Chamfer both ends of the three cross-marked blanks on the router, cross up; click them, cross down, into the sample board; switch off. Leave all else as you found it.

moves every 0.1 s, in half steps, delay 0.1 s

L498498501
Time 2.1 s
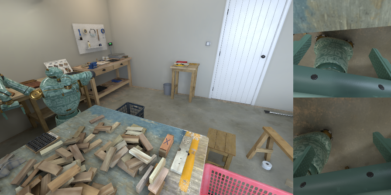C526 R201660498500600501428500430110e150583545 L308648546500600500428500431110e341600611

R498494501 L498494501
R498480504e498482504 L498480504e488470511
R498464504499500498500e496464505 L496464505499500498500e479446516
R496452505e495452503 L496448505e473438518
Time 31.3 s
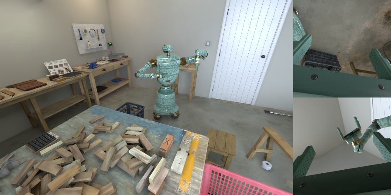C526 R568632682600500507493500600110e460639726 L658617689487596476477474406110e709583758

B529508473
B528509473
B528509473
B529508473
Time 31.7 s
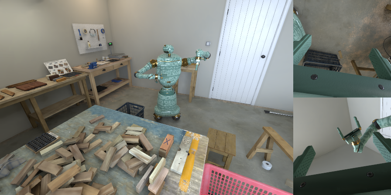C526 R563632670600500499501500600110e459639724 L653617671485596478469474408110e709583735

B528508474
B528508474
B528509474
B528509474
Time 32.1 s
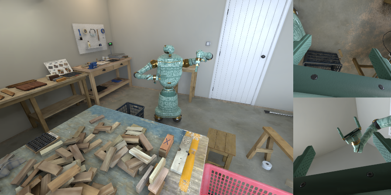C526 R557632660600500491509500600110e457639722 L647617654484596479462474411110e707583713

B527508474
B527508475
B527508475
B526508475
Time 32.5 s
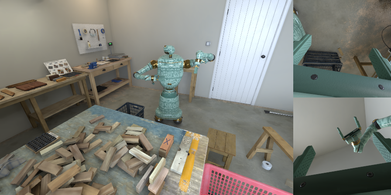C526 R550632651599500483517500599110e455639719 L639617637482596480456474414110e704583692

B525507476
B525507476
B525507477
B524508478
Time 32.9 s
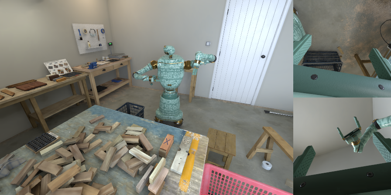C526 R543632642597500476524500597110e453639718 L631617622481596481449474418110e700583672

B524507478
B523507478
B522507479
B521507480
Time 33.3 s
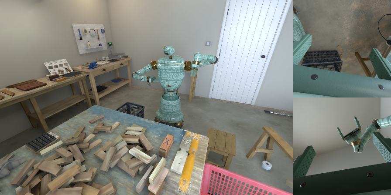C526 R536632635595500470530500595110e452639716 L623617609479596483444474421110e695583654

B520506481
B520506481
B519506482
B518505483
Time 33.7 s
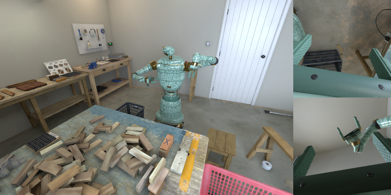C526 R529632629593500464536500593110e450639715 L614617598478596484440474425110e689583639

B517505484
B516505484
B515505485
B515504487
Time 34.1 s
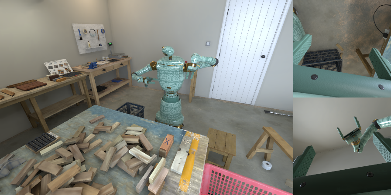C526 R524632624592500460540500592110e449639714 L607617589478596485436474428110e684583626

B514504488
B512504488
B511504489
B511503490
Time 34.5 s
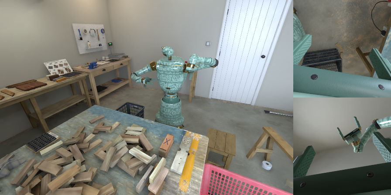C526 R519632620590500456544500590110e448639713 L601618582477596486433474430110e679583617

B510503491
B508503492
B507502493
B506502494
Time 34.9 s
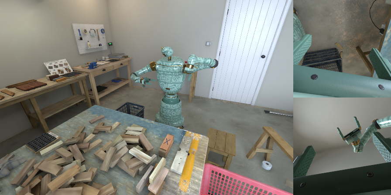C526 R516632618589500454546500589110e447639712 L596618578477596487431474432110e675583610

B505502495
B504501496
B503501498
B502501499
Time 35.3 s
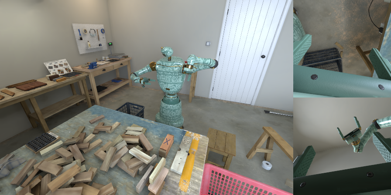C526 R514632617588500453547500588110e446639712 L594617575476596487430474433110e673583606

hold
B501500500
B502500500
B504501500
